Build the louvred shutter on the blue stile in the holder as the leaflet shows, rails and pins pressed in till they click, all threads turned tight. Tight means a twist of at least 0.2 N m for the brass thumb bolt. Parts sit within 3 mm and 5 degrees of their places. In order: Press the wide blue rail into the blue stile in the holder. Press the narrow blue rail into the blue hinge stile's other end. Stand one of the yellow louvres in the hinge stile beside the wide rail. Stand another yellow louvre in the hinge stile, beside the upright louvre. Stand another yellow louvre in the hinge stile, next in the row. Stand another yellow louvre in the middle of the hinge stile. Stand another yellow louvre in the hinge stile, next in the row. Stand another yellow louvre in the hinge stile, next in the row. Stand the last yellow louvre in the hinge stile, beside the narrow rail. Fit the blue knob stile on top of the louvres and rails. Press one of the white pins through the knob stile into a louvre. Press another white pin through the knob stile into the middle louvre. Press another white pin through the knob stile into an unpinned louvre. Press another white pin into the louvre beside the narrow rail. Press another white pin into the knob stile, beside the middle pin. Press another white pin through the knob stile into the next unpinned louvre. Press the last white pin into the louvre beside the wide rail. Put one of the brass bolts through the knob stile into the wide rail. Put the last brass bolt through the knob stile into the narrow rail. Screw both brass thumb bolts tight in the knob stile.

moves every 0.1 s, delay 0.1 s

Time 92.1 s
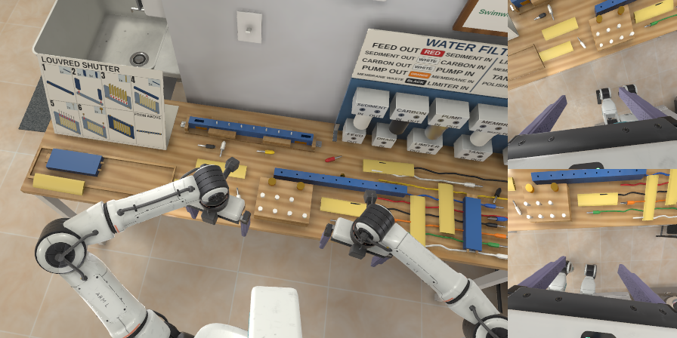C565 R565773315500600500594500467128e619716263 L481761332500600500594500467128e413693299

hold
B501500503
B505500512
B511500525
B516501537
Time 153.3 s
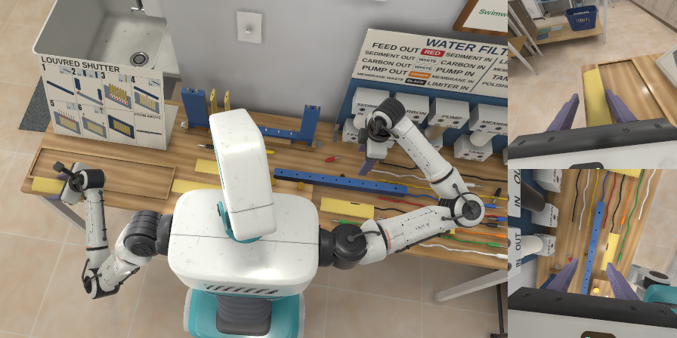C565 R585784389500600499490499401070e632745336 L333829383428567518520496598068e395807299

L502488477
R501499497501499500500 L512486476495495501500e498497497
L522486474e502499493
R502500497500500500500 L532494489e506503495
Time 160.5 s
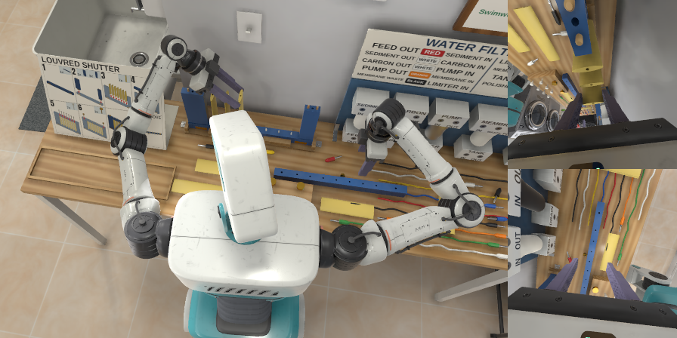C565 R585784388500600500491500400070e632745337 L491777441566574488517501599049e414762391

hold
hold
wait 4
L499501501
L498502501
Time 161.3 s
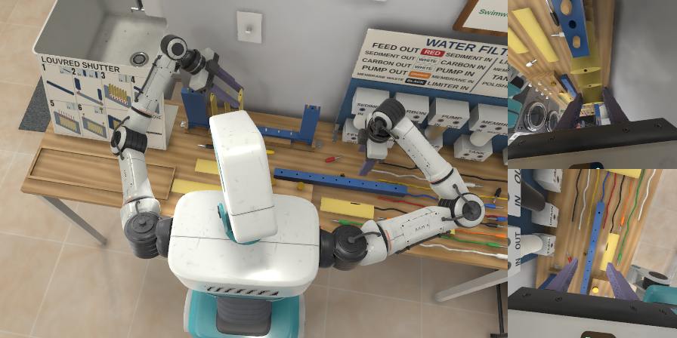C565 R585784388500600500491500400070e632745337 L491777441566574489517500599049e414762391

L498504500
L499505500
L500505500
L500505500
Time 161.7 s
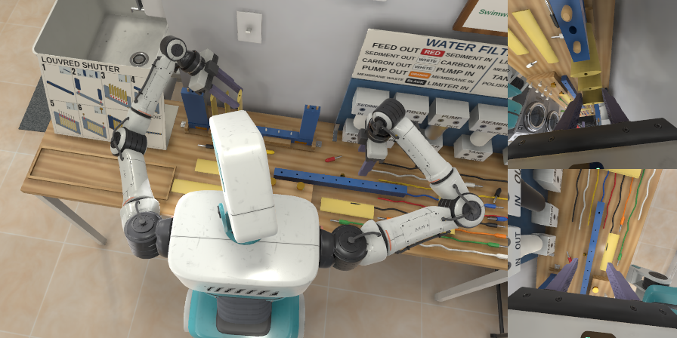C565 R585784388500600500491500400070e632745337 L490779441566574489517500599049e413763390

L500506500
L500506500
L500505500
L500504500
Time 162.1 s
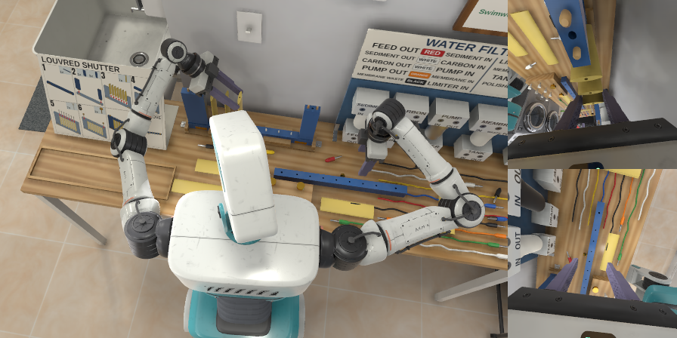C565 R585784388500600500491500400070e632745337 L490781441566574489517500599049e413765390

hold
L500501500
hold
hold
L500500500500500500521
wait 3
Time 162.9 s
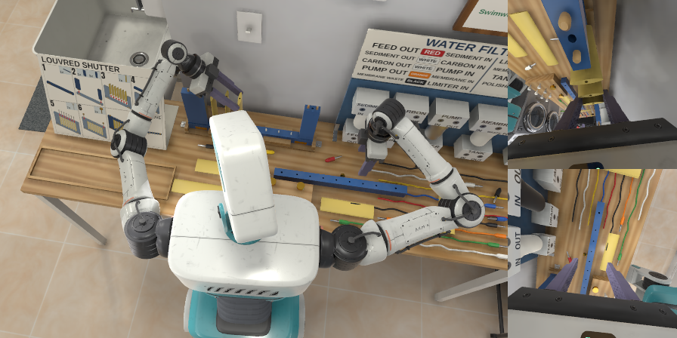C565 R585784388500600500491500400070e632745337 L490782441566574489517500599049e413765390

hold
hold
hold
hold
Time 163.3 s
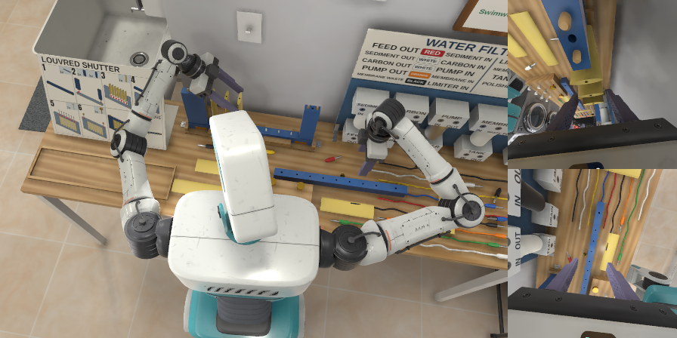C565 R585784388500600500491500400070e632745337 L490782441566574489517500599070e413765390

hold
hold
hold
hold
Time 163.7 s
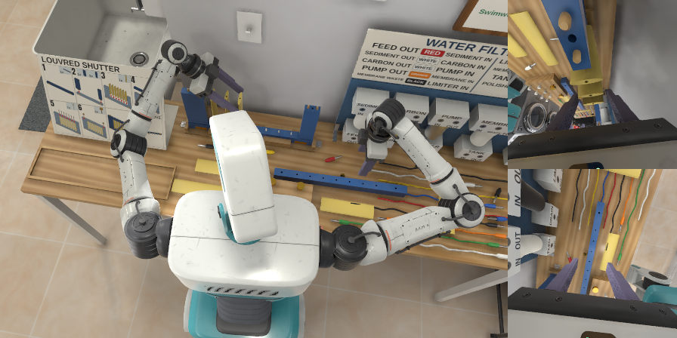C565 R585784388500600500491500400070e632745337 L490782441566574489517500599070e413765390

L492489501
L485477502
L482475497500500499500
L482482489
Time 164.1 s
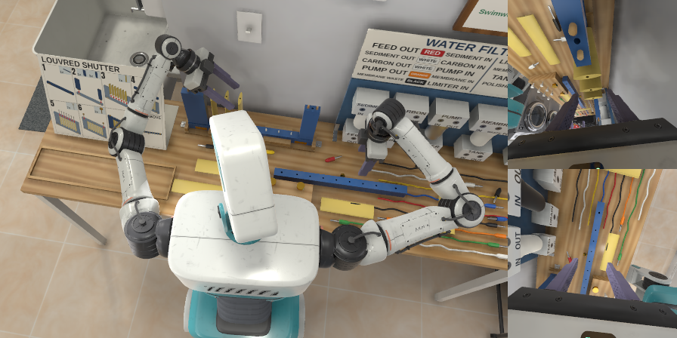C565 R585784388500600500491500400070e632745337 L484774440567574489517500599070e411761390

L481489479499500498500
L479496469499500497500
L476507462499500496500
L475516460499500496500
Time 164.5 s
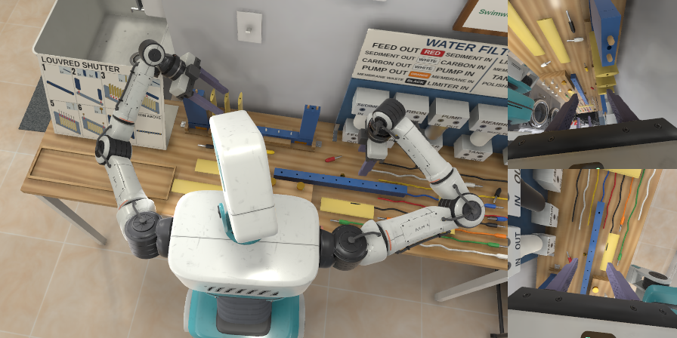C565 R585784388500600500491500400070e632745337 L475774426570571489516499599070e398767382

L475526462499500497500
L476535467499500497500
L478542473
L480546478498501498500
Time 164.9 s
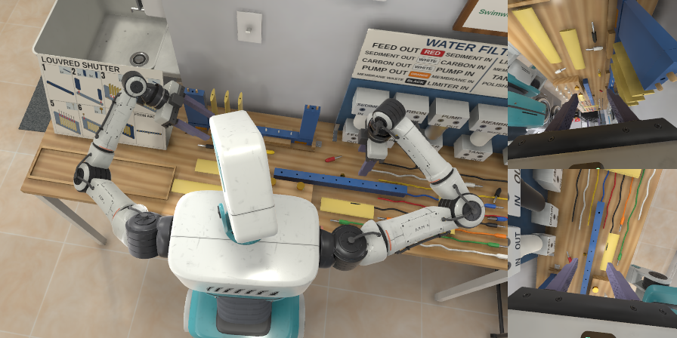C565 R585784388500600500491500400070e632745337 L466787414572568490515499599070e384777364

L483549484
L484550487
L486548491500500500500
L488544494
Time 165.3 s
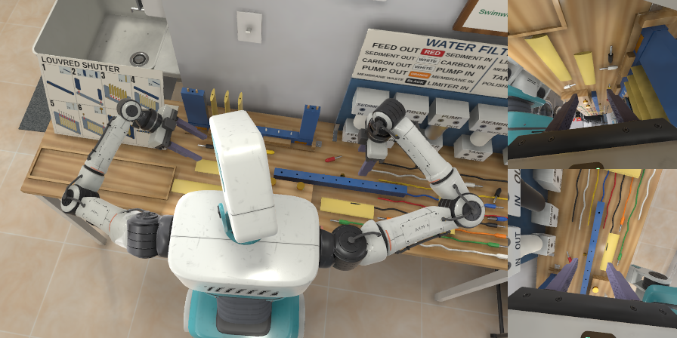C565 R585784388500600500491500400070e632745337 L459808408574567489515500599070e378782350

L491536496500500500500
L494526498
L497514499
L499505499
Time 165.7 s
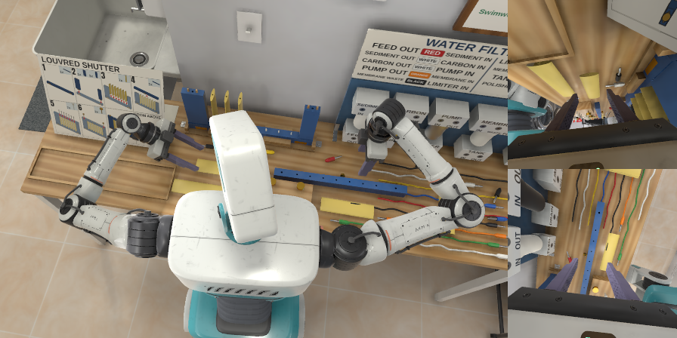C565 R585784388500600500491500400070e632745337 L456820407574566488515500599070e377785346

hold
hold
hold
L501507500
L502515500
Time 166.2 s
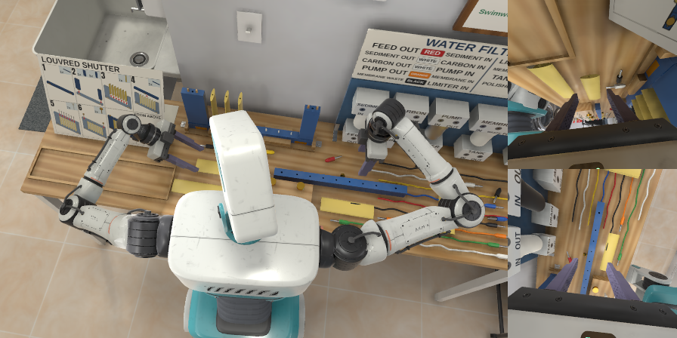C565 R585784388500600500491500400070e632745337 L456821407574567489515500599070e377785346

L502519500
L501518501
L500515500
L500512500
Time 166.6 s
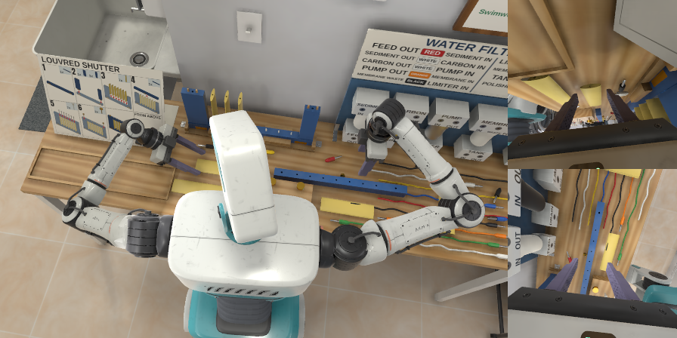C565 R585784388500600500491500400070e632745337 L457829407574567488516500599070e379788345

L500507500
hold
hold
L500500500500500500468
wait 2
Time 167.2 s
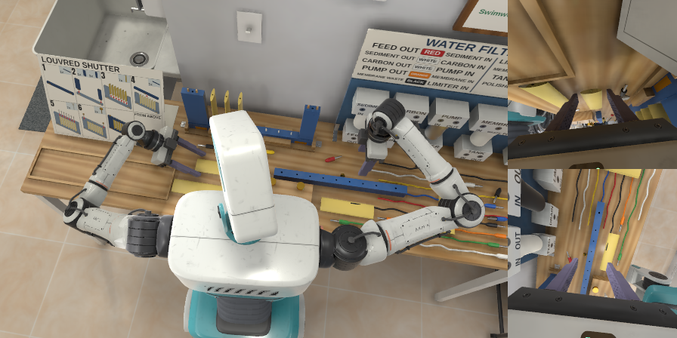C565 R585784388500600500491500400070e632745337 L457830407574567488516500599070e379788345

hold
hold
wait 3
L500499499
hold
